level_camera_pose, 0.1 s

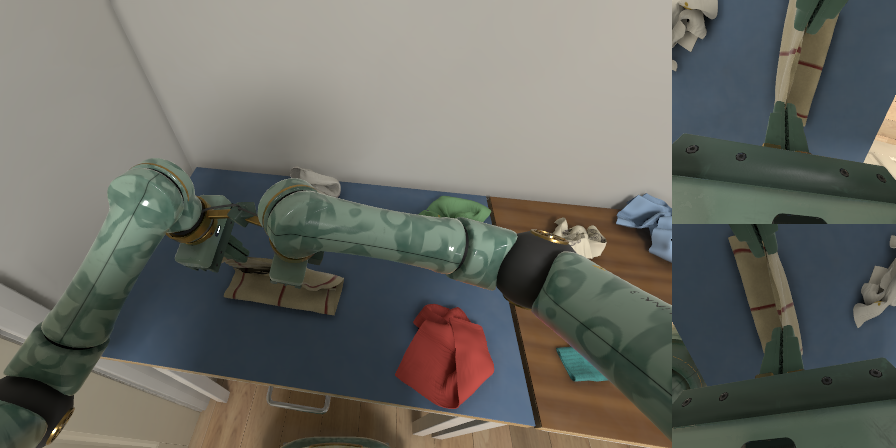R -78 474 282, -16 95 27, 16 -25 95, 2. L -174 475 300, 24 95 19, -16 23 -96, 2. Base. Head 0 52. Camera 1384, 0 79 62, 100 0 0
R480619321484595527516475595002 L456619325524595519484523404002 B500500500 E500500

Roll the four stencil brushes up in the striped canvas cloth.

R481617325482596521517482597004 L457617330523597513484517403004
